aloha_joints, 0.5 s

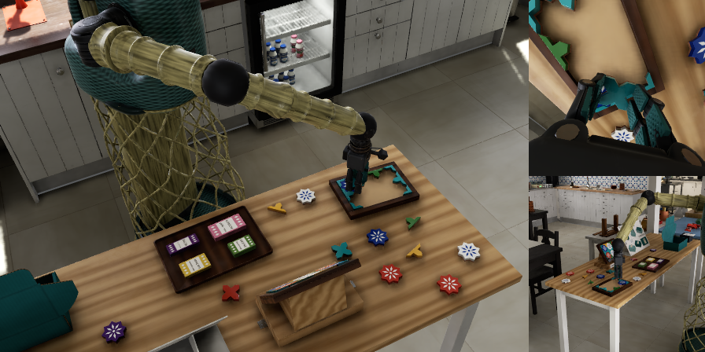R joints 99 1 49 78 -69 -54 51, 770 145 859, -1 0 -100, 27 -96 0, 48. Torso joints 765. Base. Camera 1427 -950 2134, -50 51 -70, 75 66 -6
[1.722, 0.016, 0.860, 1.366, -1.209, -0.935, 0.898, 0.43, 0.765, 0.000, 0.000, 0.000]

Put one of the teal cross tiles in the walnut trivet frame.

[1.680, -0.048, 0.859, 1.256, -1.181, -0.950, 0.877, 0.33, 0.765, 0.000, 0.000, 0.000]
